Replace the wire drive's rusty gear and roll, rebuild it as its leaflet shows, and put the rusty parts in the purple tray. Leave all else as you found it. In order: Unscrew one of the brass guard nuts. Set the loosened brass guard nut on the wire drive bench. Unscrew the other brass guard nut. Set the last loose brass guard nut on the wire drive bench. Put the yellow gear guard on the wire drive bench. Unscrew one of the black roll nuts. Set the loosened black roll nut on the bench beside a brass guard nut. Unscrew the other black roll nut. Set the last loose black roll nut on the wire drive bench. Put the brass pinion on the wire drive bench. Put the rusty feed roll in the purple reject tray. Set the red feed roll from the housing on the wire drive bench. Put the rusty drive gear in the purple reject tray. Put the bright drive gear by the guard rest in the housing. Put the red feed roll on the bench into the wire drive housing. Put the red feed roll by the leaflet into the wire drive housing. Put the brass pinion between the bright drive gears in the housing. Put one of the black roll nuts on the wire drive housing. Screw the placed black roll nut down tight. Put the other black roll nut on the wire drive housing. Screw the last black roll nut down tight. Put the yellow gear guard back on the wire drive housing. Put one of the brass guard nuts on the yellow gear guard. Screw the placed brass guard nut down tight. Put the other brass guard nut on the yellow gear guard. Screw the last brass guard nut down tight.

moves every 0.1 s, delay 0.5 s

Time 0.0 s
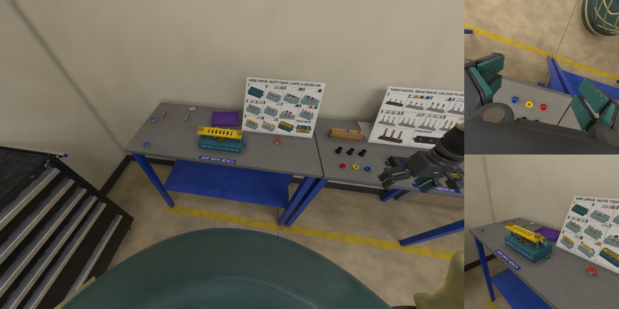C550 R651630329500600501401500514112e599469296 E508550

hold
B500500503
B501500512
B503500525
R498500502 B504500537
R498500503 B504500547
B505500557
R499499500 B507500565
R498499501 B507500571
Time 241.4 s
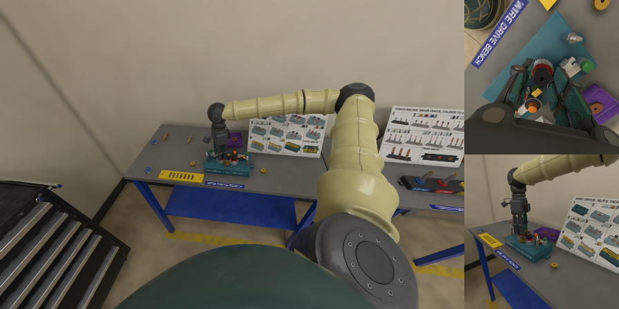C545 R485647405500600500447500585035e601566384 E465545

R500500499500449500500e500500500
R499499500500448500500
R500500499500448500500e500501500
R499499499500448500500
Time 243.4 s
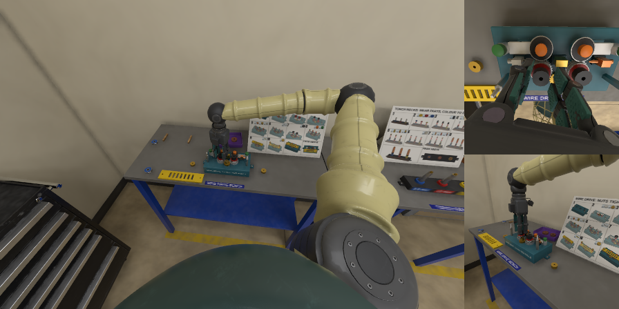C545 R485647405500600500597500478036e601566384 E465545

R500500500500551500500
R500500500500551500500e500502500
R500500499500551500500
R500500499500550499500
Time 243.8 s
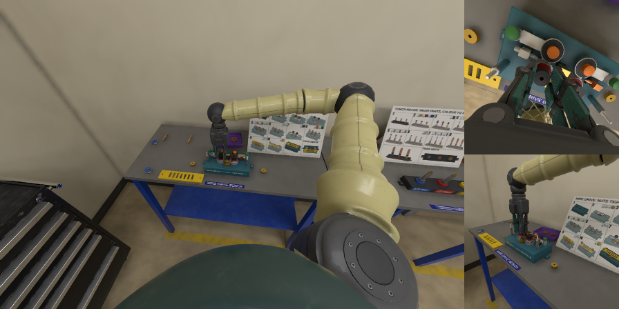C545 R485647405500600500599500488025e601566384 E465545

R500500499500551499500e500500500
R500500499500550499500
R500499499500550499500e501502500
R500499499500550499500
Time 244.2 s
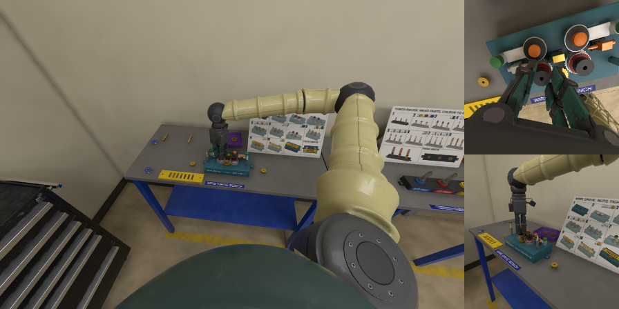C545 R485647405500600500564500423025e601567384 E465545

R501499499500551499500
R500499499500550499500e501500500
R500499499500550499500
R500499499500550499500e501500500
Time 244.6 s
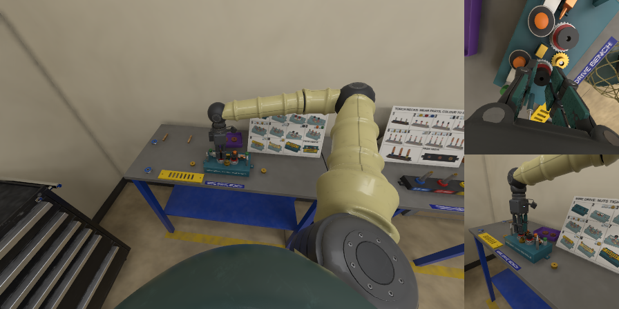C545 R485647405500600500493500400025e601566384 E465545

R500499499500550499500
R500499499500551499500e501500500
R500499499500550499500
R500499499500550499500e501500500
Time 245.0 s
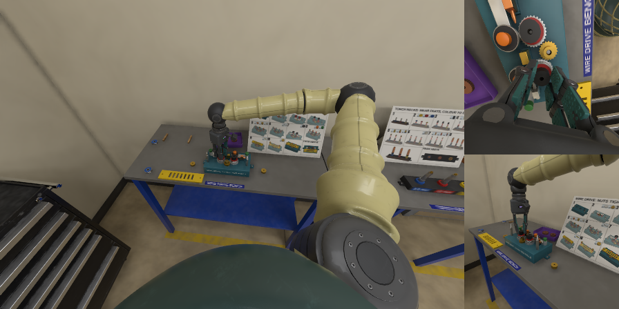C545 R485647405500600500426500433025e601566384 E465545

R500499499500551499500
R500499499500551499500e498502501
R500499499500550499500
R500499499499550499500
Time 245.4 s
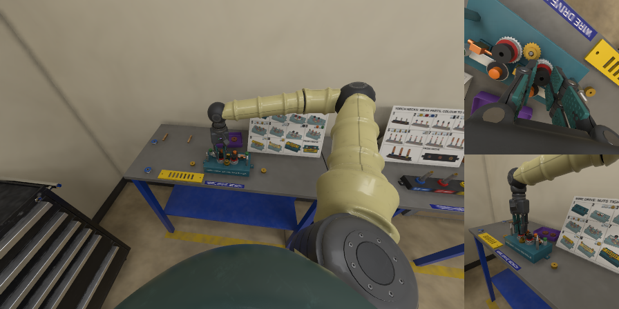C545 R485647405500600500400500503025e601566384 E465545

R500499499499551499500e498500501
R500499499500539499500
R500499499500519499500
hold
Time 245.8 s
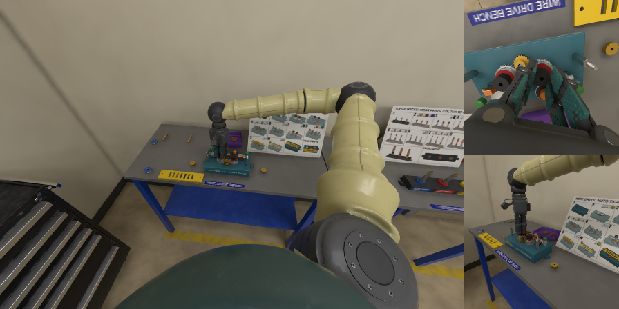C545 R485647405500600500429499571025e601566384 E465545

hold
R500499499499497500514
R500499499499492500511
R500499499500476500500
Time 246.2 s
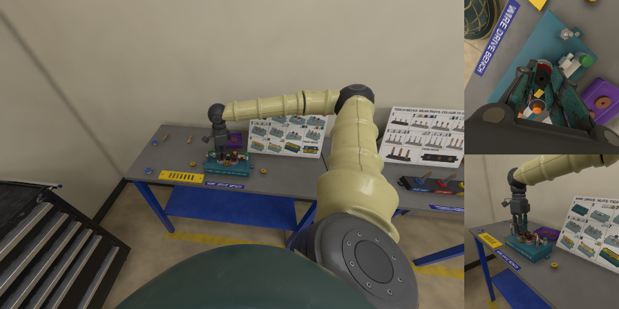C545 R485648405500600500484499599025e601567384 E465545

R499499500500460500500e500501500
R499500500500452500500
R500500500500451500500e500502500
R500499499500450500500
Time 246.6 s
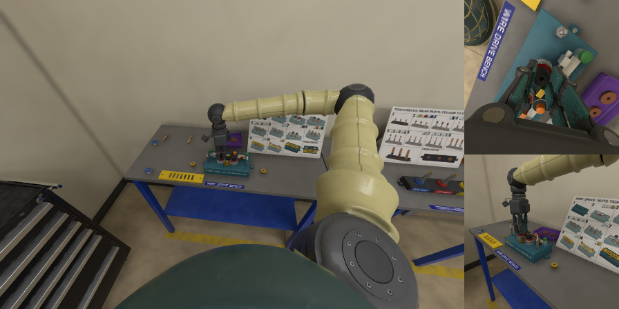C545 R485648405500600500483500599029e601567384 E465545

R500500499500450500500e500500500
R499499499500450500500
R500500499500450500500e500501500
R500500500500450500500
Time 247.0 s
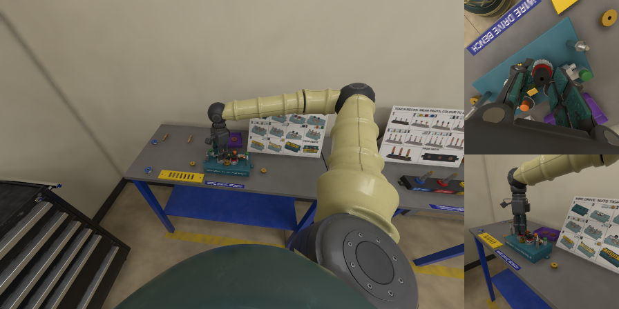C545 R485647405500600500431500572036e601566384 E465545

R500500500500451500500e501502500
R499499499500451500500
R499500499500451500500
R499499500500450500500e501501500
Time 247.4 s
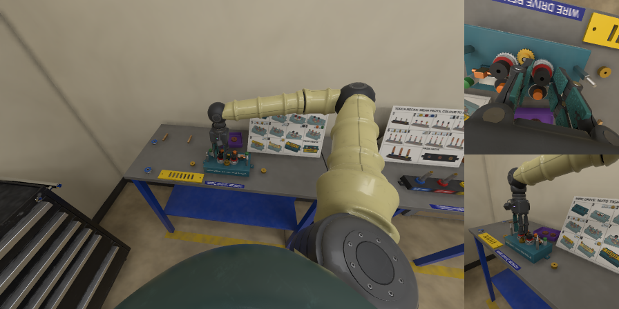C545 R485646405500600500400500505036e601566384 E465545

R500499500500450500500
R500500499500450500500
R499499499500450501500e499501500
R499500499500451500500
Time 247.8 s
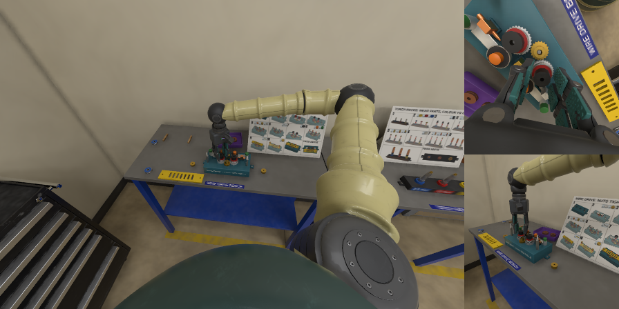C545 R485647405500600500423500436036e601566384 E465545

R500500500500451500500
R500499500500450500500e500500500
R500499499500450500500
R500500499500450500500
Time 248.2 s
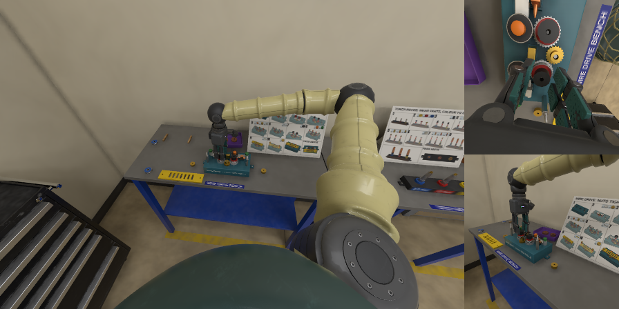C545 R485647405500600500488500401036e601566384 E465545

R499499500500451501500e499502500
R499500500499450500500
R500500500500450500500
R500499499500450501500e502500499
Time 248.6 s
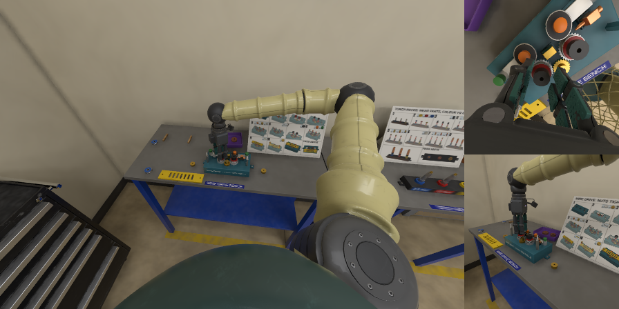C545 R485647405500600500559500419036e601566384 E465545

R500499498500450500500
R500500499500450500500e500501500
R499500500500451500500
R500500500500459500482
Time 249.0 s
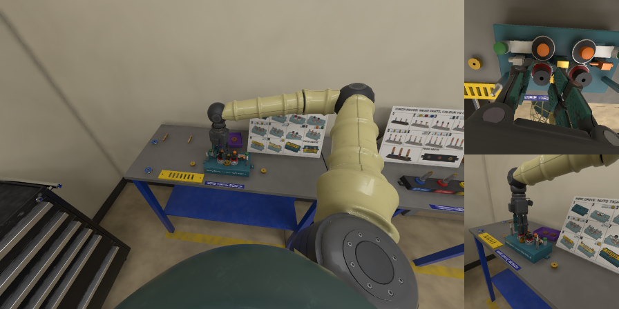C545 R485647405500600500598500482036e601565384 E465545

R500499500500477500500e501503500
R500499499500501500500
R500499500500527500500
R500499499500544500500
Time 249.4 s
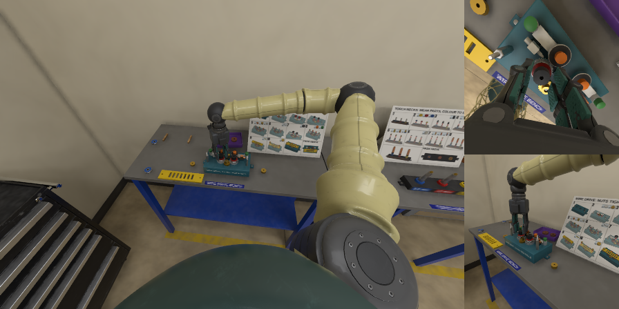C545 R485647405500600500584500554036e601565384 E465545

R500499499500551500500e499501500
R500499499500552499504
R500499499500551500500
R500499499500551500500e499502500
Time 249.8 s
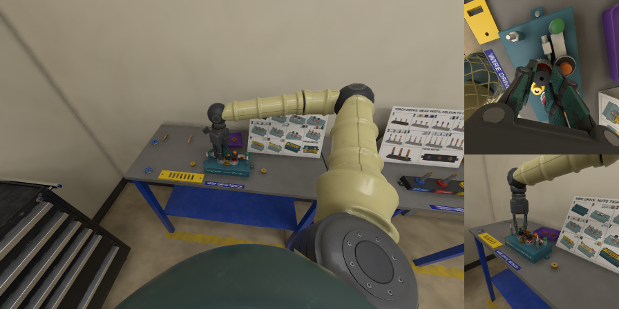C545 R485647405500600500572500569025e601566384 E465545

R500499499500550499500
R500499499500551499500
R500499499500551499500e500499500
R500499499500551499500
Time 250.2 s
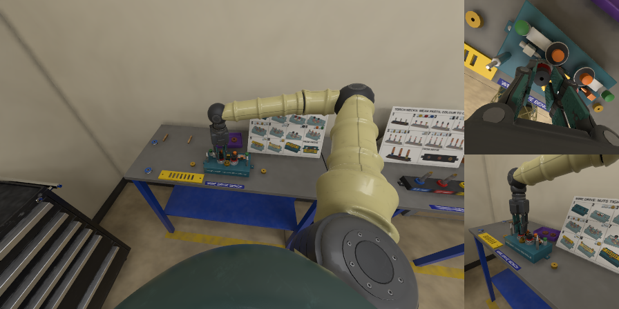C545 R485648405500600500600500502025e601566384 E465545

R500499499500551499500e501501500
R500499499500550499500
R500499499500550499500e501500500
R500499499500550499500
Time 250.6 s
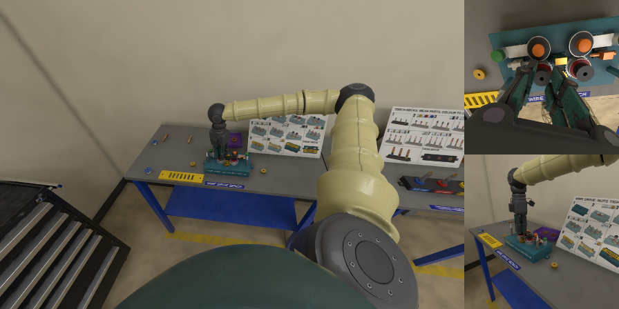C545 R485648405500600500574500432025e601566384 E465545

R500499499500551500500e500502500
R500499499500551500500
R500499499500551499500e499501501
R500499499499550499500
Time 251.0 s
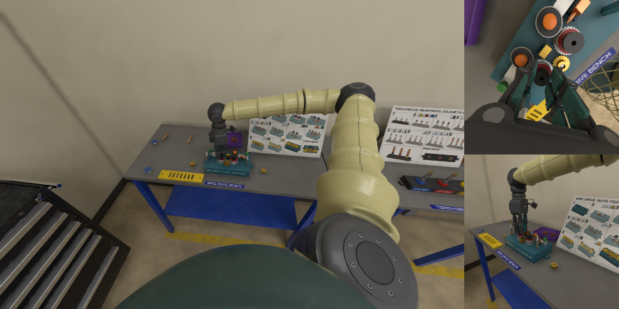C545 R485647405500600500506500400024e601566384 E465545

R500499499500550500500
R500499499500551500500e502500499
R500499499500551500500
R500499499500550499500e501503500
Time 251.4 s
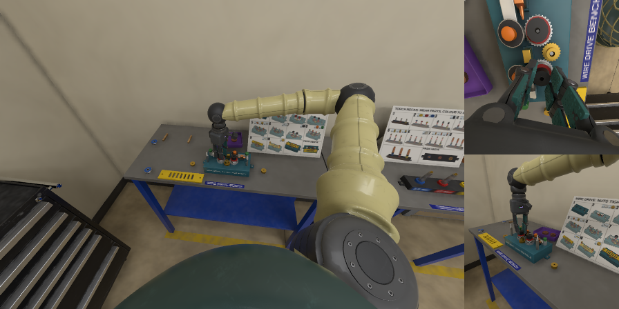C545 R485647405500600500435500424024e601566384 E465545

R500498499500550499500
R500498499500551500500
R500498499500551500500e499501500
R500499499500551499500
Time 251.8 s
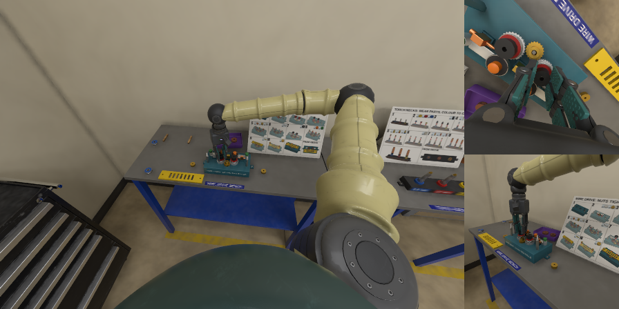C545 R485647405500600500401500489024e601566384 E465545

R500499500500553499500
R500499499500551500500e500500500
R500499499500535500500
R500499499500515500500
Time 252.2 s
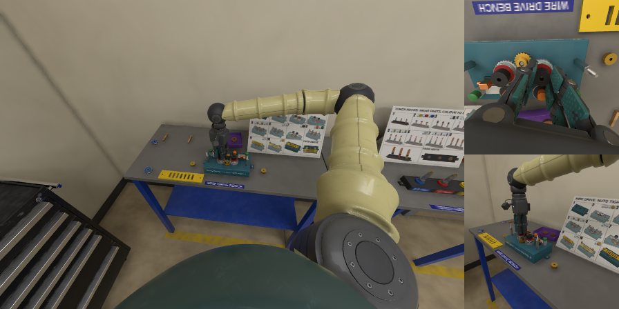C545 R485647405500600500420500560025e601566384 E465545

hold
hold
R500499499500501500515
hold
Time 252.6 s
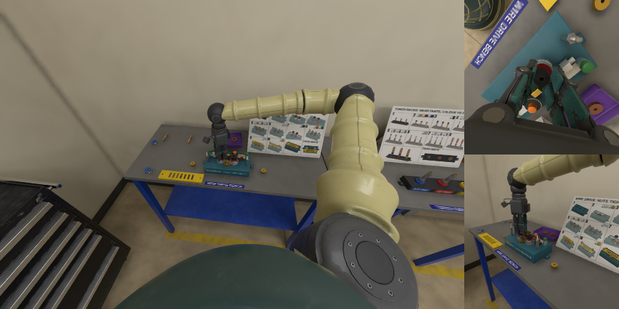C545 R485648405500600500479500598025e601567384 E465545

hold
hold
R499496500500498500500
R499486500500493500500
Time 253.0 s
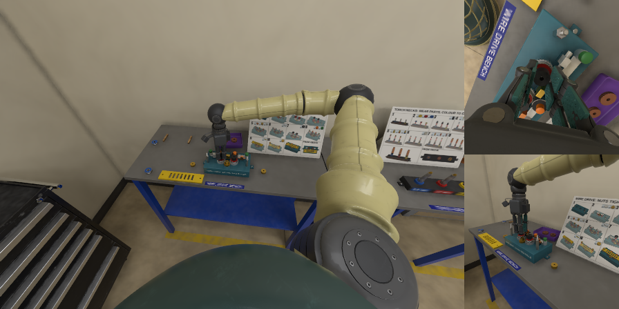C545 R485648405500600500485500599025e601567384 E465545

R495476498500483500500
R485471494500469500500e491493504
R474473491500457500500
R463481488500451500500
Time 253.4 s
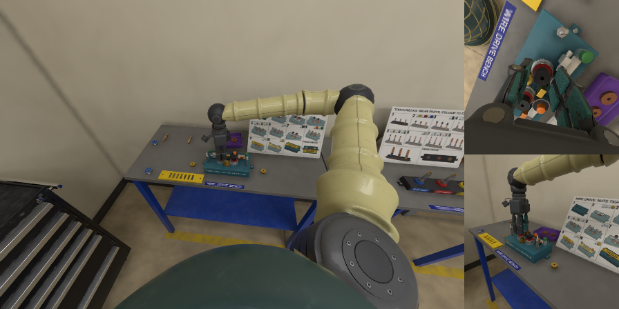C545 R485647405500600500484500599040e601567384 E465545

R457489486500448500500e459492516
R455498484500447500500e456498516
R454505484500446500532e456499515
R455511485500447501500e455501513
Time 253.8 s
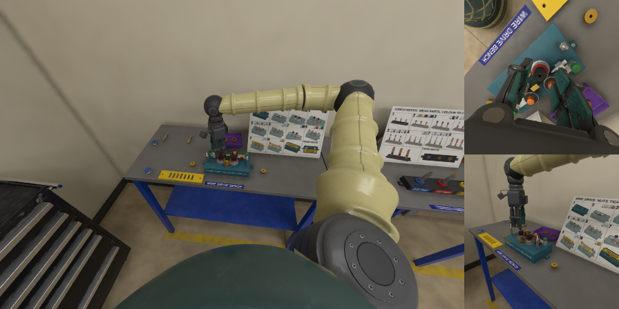C545 R479636403500600500444500583040e597562386 E465545

R456516486500447501500e456504511
R459521486500446501500e457510510
R463525487500447500500e459511508
R467531489500448501500e463513506
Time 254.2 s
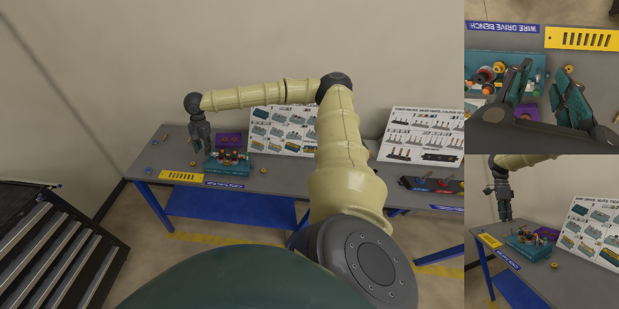C545 R460634397500600500402500518045e579560392 E465545

R473535490500450501500e469517504
R482533493500456501500e480517503
R490529496500465501500e489515502
R496520499500475501500e494509500
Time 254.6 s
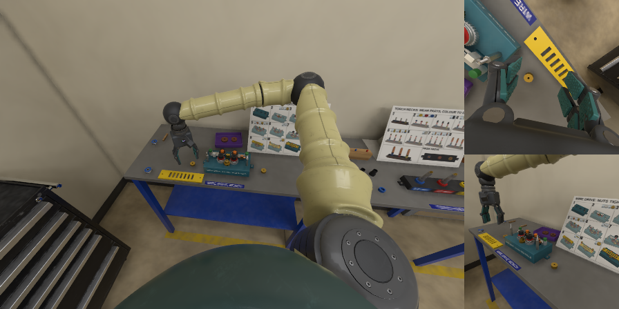C545 R442642391501600500419501442072e560563397 E465545

R499515499500485501500
R500505500500493501500
R500499500
hold
